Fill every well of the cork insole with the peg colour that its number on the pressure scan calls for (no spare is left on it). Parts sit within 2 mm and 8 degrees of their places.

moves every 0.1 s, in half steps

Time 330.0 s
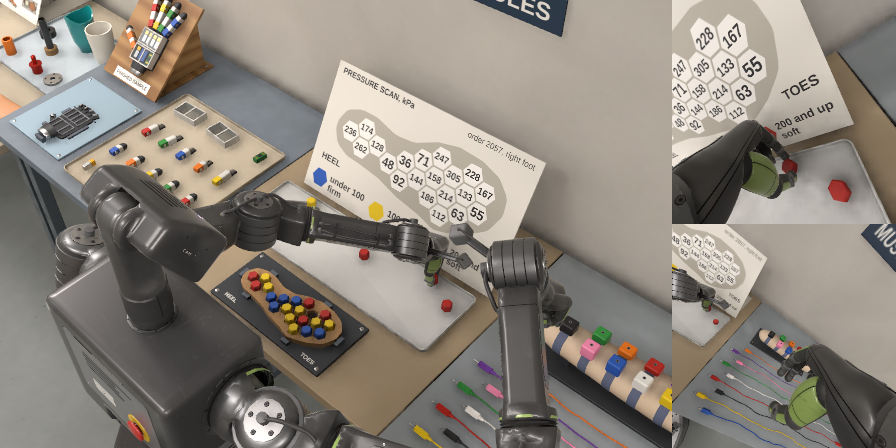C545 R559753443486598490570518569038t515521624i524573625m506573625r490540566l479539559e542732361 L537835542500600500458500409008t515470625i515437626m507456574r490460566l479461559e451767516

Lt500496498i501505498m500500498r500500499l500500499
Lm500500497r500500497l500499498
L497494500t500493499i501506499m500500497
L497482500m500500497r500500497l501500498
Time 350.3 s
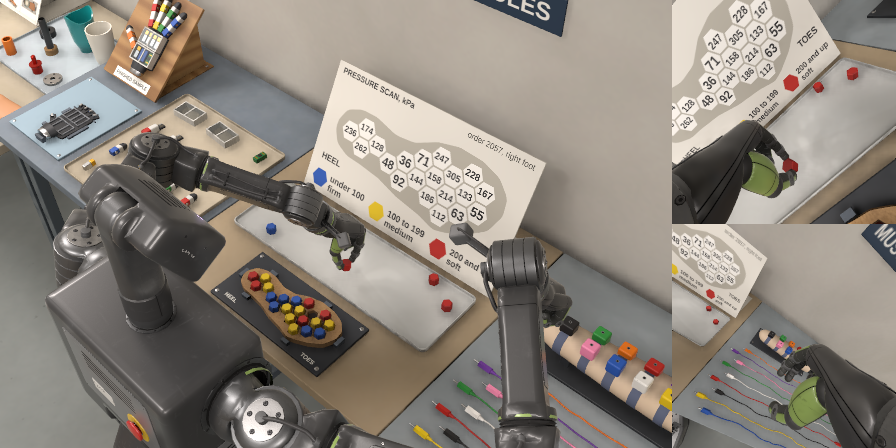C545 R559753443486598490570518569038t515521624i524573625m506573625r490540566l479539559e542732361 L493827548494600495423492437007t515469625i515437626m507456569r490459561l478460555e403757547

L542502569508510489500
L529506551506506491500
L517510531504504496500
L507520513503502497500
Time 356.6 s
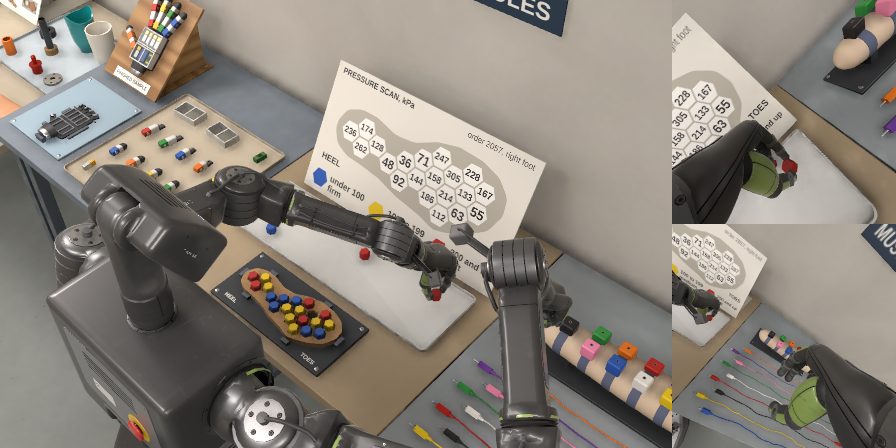C545 R559753443486598490570518569038t515521624i524573625m506573625r490540566l479539559e542732361 L535826523499600499418498442008t515469625i515438626m507456569r490459561l478460555e443762527

L412490495493492507500
L401496496493490507500
L397498494493490510500
L395500493493492510500
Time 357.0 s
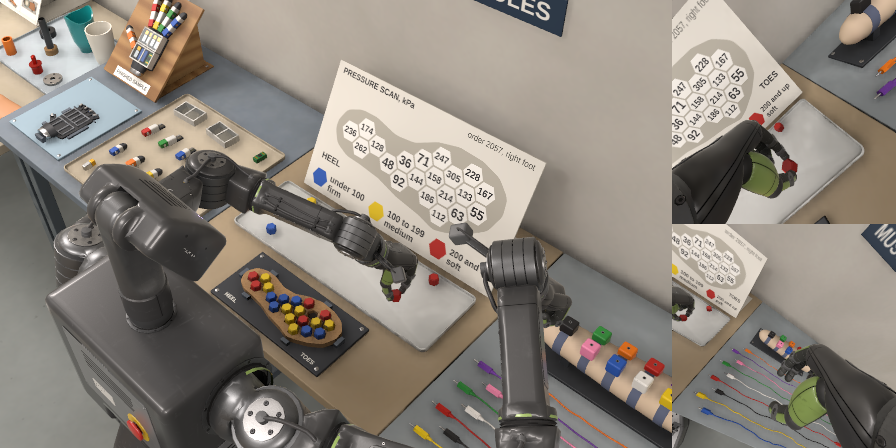C545 R558753443486598490570518569038t515521624i524573625m506573625r490540566l479539559e542732361 L514825522493600494423491437008t515469625i515438626m507456569r490459561l478460555e429761537

L395500493492492509500e434494533
L397500494492490509500e435492529
L397500494493490510500e434494525
L397500494493492510500e430498521
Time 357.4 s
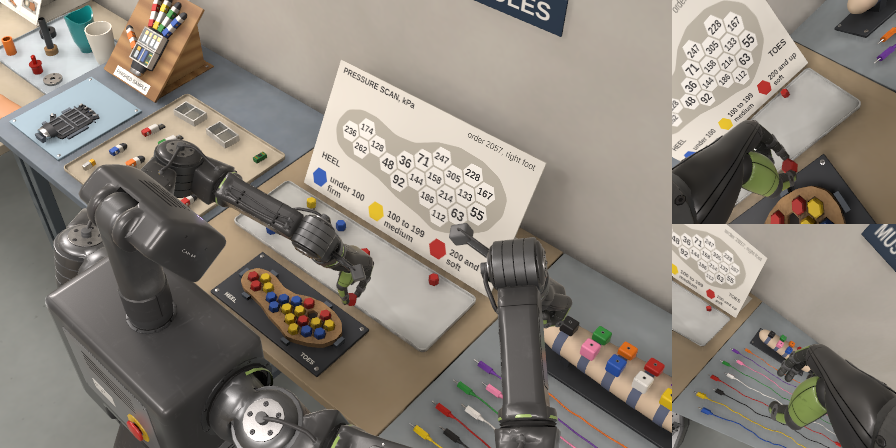C545 R559753443485598490570518569038t515521624i524573625m506573625r490540566l479539559e542732361 L492825520488599488428484432008t515469625i515438626m507456569r490459561l478460555e414760544

L407500495494492509500e434498516
L421504495494494506500e445496511
L442508496496496504500
L460508498496496504500
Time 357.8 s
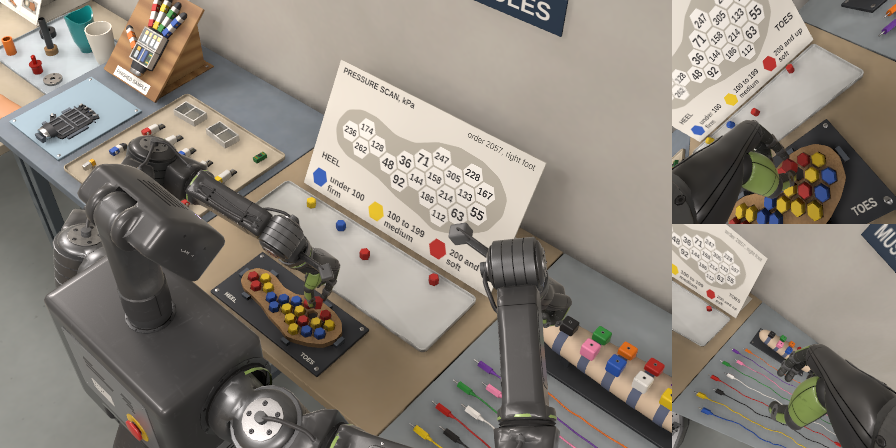C545 R558753443486598490570518569038t515521624i524573625m506573625r490540566l479539559e542732361 L478826520486598485431479430008t515469625i515438626m507456569r490459561l478460555e401759546

L480514497
L493520499
L499518501
L499514501
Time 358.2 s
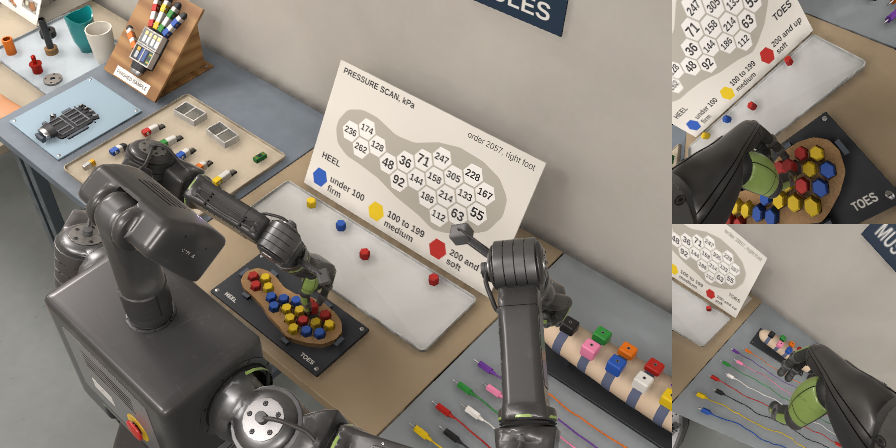C545 R559753443486598490570518569038t515521624i524573625m506573625r490540566l479539559e542732361 L476830520485597483433477430008t515469625i515438626m507456569r490459561l478460555e399761546

L497508500
L499504499
hold
hold
L497498500
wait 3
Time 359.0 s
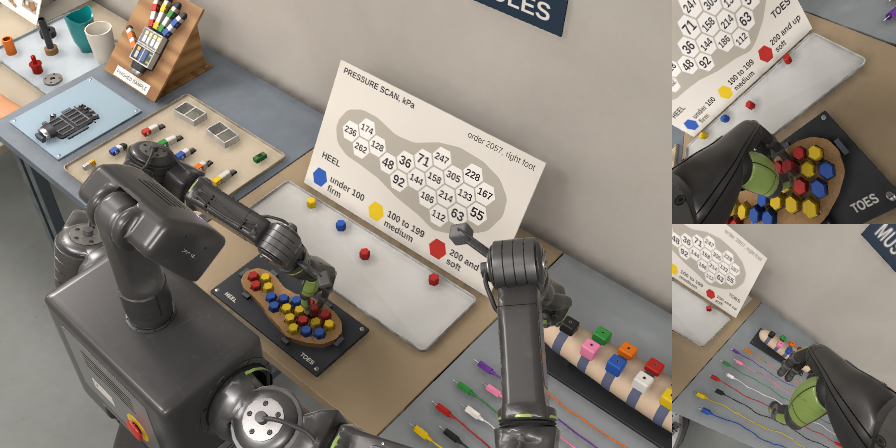C545 R559753443486598490570518569038t515521624i524573625m506573625r490540566l479539559e542732361 L476831519485597483433477430008t515469625i515438626m507456569r490459561l478460555e400762546

L496498499500498500500
L496500499
L497504500
L497504500
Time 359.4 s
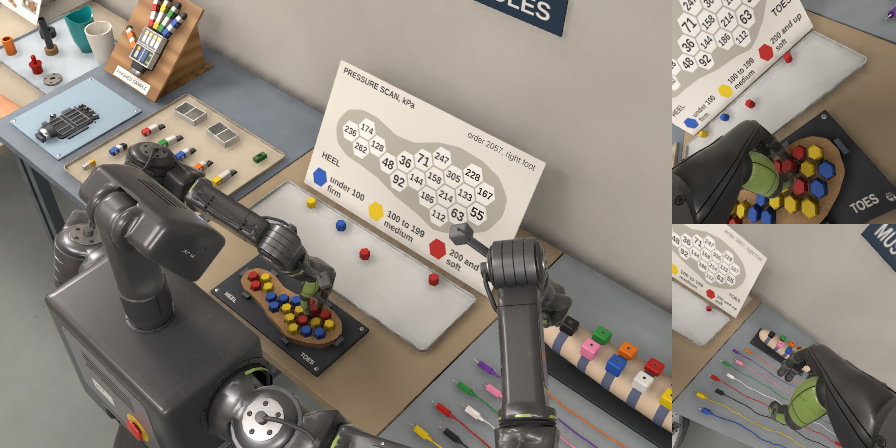C545 R559753443486598490570518569038t515521624i524573625m506573625r490540566l479539559e542732361 L475832519485597483433477429008t515469625i515438626m507456569r490459561l478460555e400762546

L497504500
hold
L497504500
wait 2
L496500499
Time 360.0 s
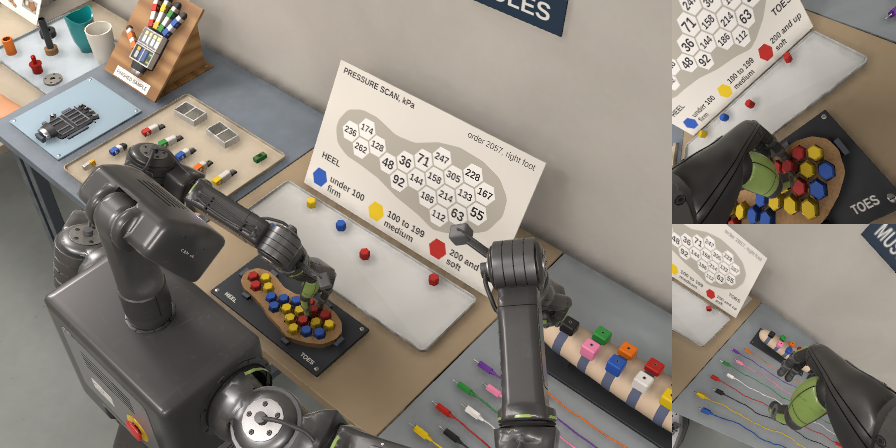C545 R559753443486598490570518569038t515521624i524573625m506573625r490540566l479539559e542732361 L475833519485597483433478429008t515470625i515439626m507456569r490459561l478460555e400763546

L496496499
L497494500
L497492500
hold
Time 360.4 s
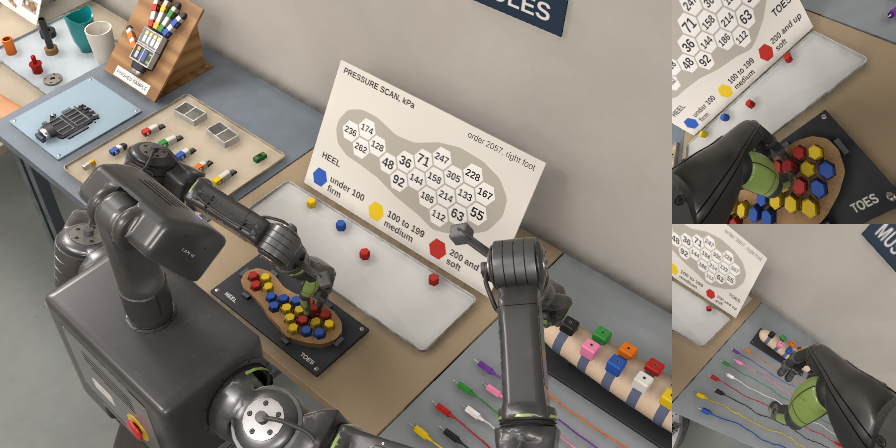C545 R559753443486598490570518569038t515521624i524573625m506573625r490540566l479539559e542732361 L475832519485597483433477429008t515469625i515438626m507456569r490459561l478460555e399762546

hold
hold
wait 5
L500498500
L500498500500498500500
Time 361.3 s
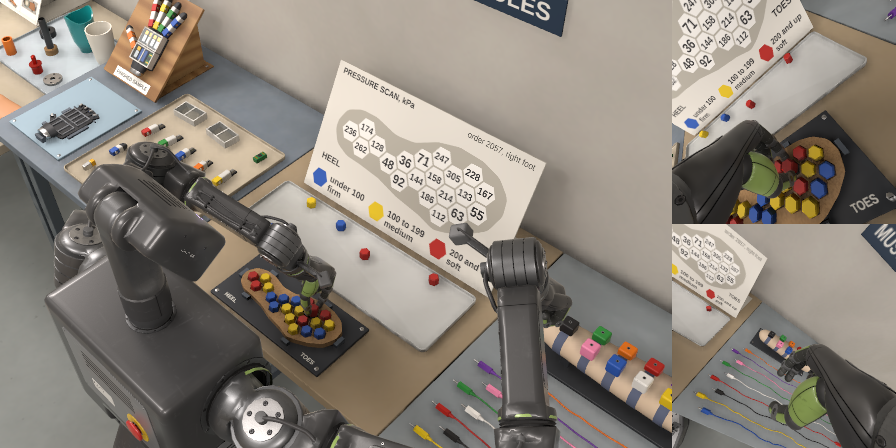C545 R559753443486598490570518569038t515521624i524573625m506573625r490540566l479539559e542732361 L476832519485597483433477429008t515469625i515438626m507456569r490459561l478460555e400762546

L499500499
L499502499
L499504499
L497504500
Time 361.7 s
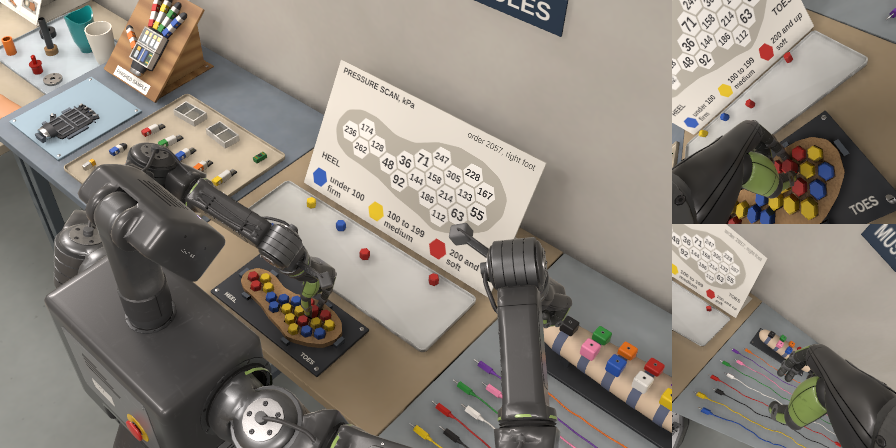C545 R559753443486598490570518569038t515521624i524573625m506573625r490540566l479539559e542732361 L476832519485597483434477429008t515470625i515438626m507456569r490459561l478460555e400763546

L497504500
L497504500
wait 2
L497500500
L497496500
L497494500
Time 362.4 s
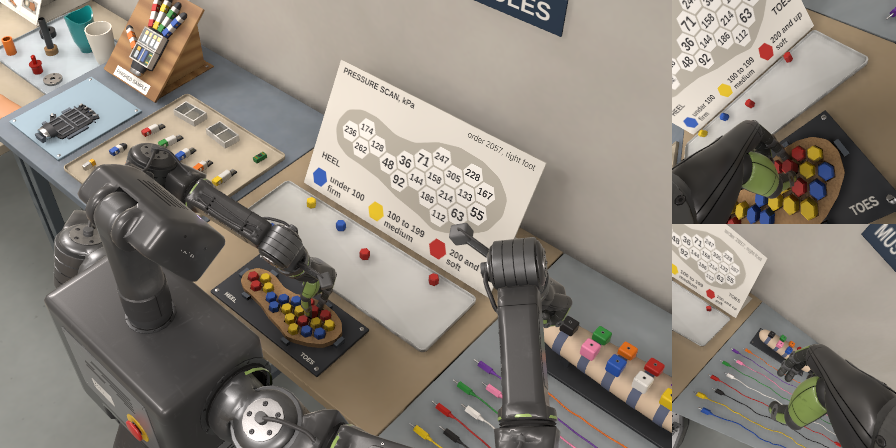C545 R559753443486598490570518569038t515521624i524573625m506573625r490540566l479539559e542732361 L476832519485597483434477429008t515470625i515439626m507456569r490459561l478460555e400763546

L497492500t501494499i500503499
L497492500501500499500
hold
hold
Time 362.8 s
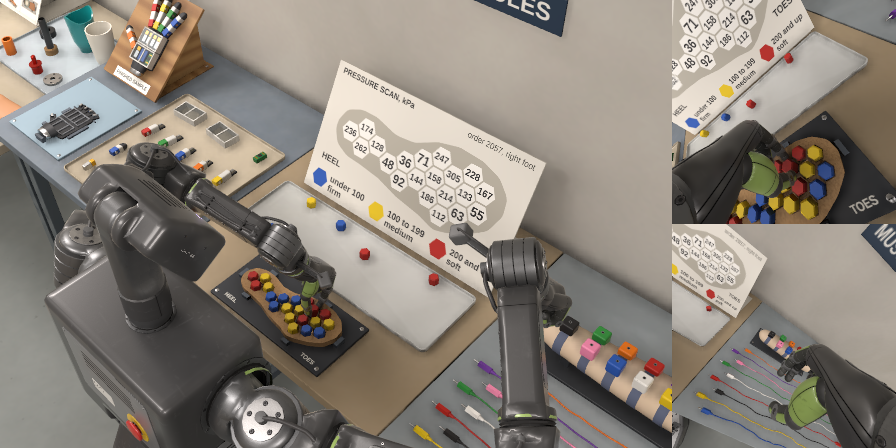C545 R559753443486598490570518569038t515521624i524573625m506573625r490540566l479539559e542732361 L475832519485597484434478428008t515469625i515438626m507456569r490459561l478460555e400763546

hold
L499500501t501496499
L499504501t500499500i500501500
Lt500501500i500499500
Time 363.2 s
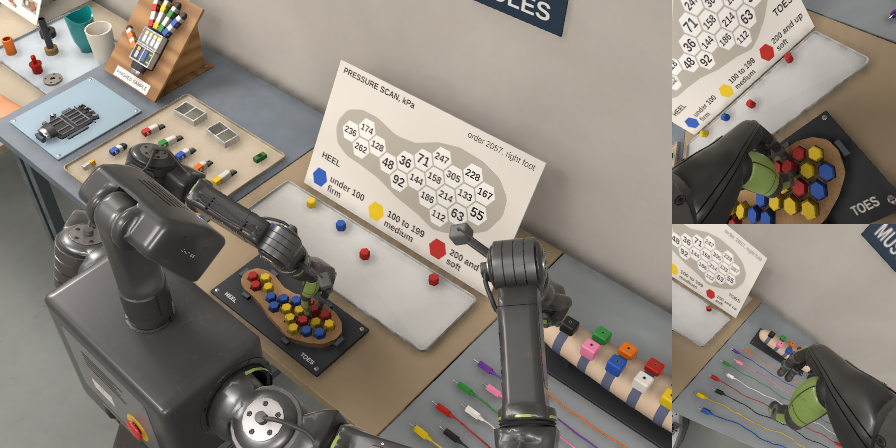C545 R559753443486598490570518569038t515521624i524573625m506573625r490540566l479539559e542732361 L476832519485598484434478428008t515470625i515438626m507456569r490459561l478460555e400763546

Lt500503500i500496500
Lt500505500i499494500
Lt500506500m500500502r500500502l500500502
Lt500505499r500501503
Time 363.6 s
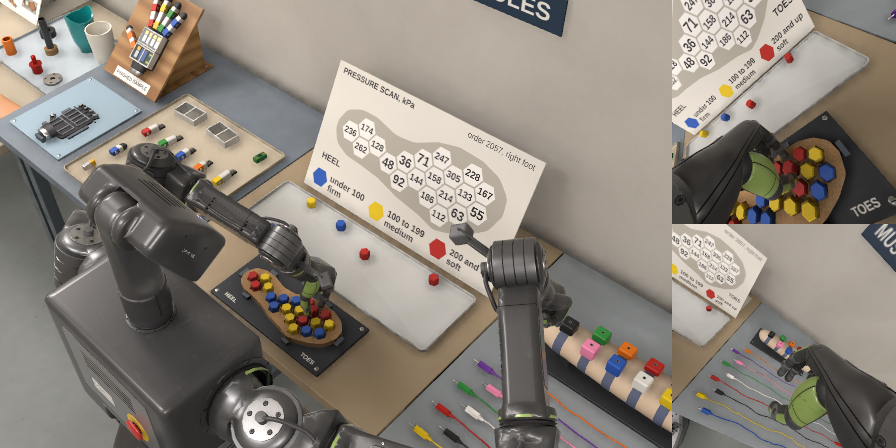C545 R559753443486598490570518569038t515521624i524573625m506573625r490540566l479539559e542732361 L476832520485598484434478428013t515473625i515434626m507456570r490459561l478460556e400763546

Li500497499r500502503
Lm499500502r500501503l500500502
L496500499t500499500m499500502
L497496500
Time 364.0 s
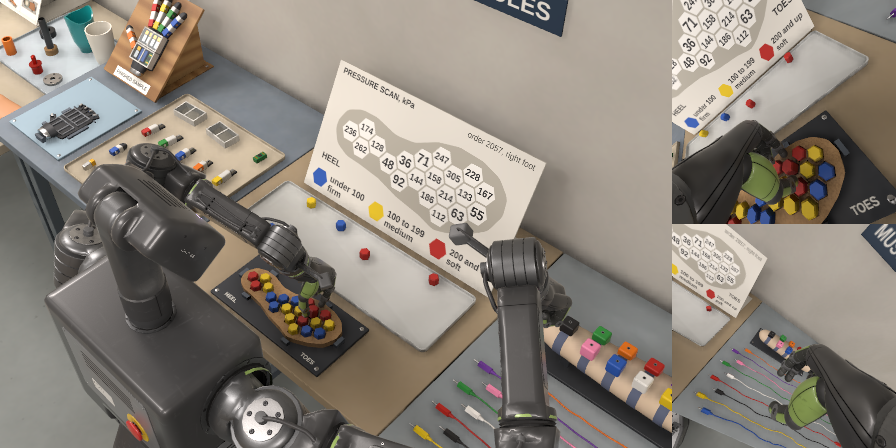C545 R559753443486598490570518569038t515521624i524573625m506573625r490540566l479539559e542732361 L475832519485598484434478428017t515476624i515432625m506456572r490460565l478460558e400763546

L497482500m500500502r500499501l501500501
L496470499i500501500l501501502
L487476490507500496500r500500501l500501501e496488504
L476490482514500489500l500501501e486498503
